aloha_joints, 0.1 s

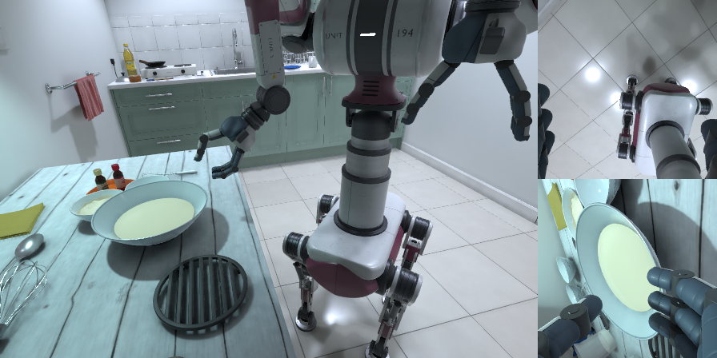R joints 130 -9 9 133 -127 -55 11, 476 -293 916, 55 -52 -65, -41 51 -75, 40, tips 0 -31 145, 23 26 146, 0 26 146, -23 26 146. L joints 138 49 55 122 114 77 -28, 426 223 1074, 0 0 -100, 0 -100 0, 126, tips 0 76 145, 23 -74 147, 0 -74 147, -23 -74 147. Torso joints 227. Camera 959 205 1210, -74 -49 -45, -53 85 -5
[2.408, 0.855, 0.960, 2.133, 1.992, 1.341, -0.494, 1.00, 0.000, 0.076, 0.145, 0.023, -0.074, 0.147, 0.000, -0.074, 0.147, -0.023, -0.074, 0.147, 2.271, -0.154, 0.163, 2.316, -2.219, -0.962, 0.185, 0.31, 0.000, -0.031, 0.145, 0.023, 0.026, 0.146, 0.000, 0.026, 0.146, -0.023, 0.026, 0.146, 0.227]

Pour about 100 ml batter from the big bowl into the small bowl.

[2.399, 0.851, 0.955, 2.131, 1.987, 1.334, -0.493, 1.00, 0.000, 0.076, 0.145, 0.023, -0.074, 0.147, 0.000, -0.074, 0.147, -0.023, -0.074, 0.147, 2.087, -0.177, 0.187, 2.242, -2.263, -1.180, 0.173, 0.30, 0.000, -0.030, 0.145, 0.023, 0.029, 0.146, 0.000, 0.029, 0.146, -0.023, 0.029, 0.146, 0.230]
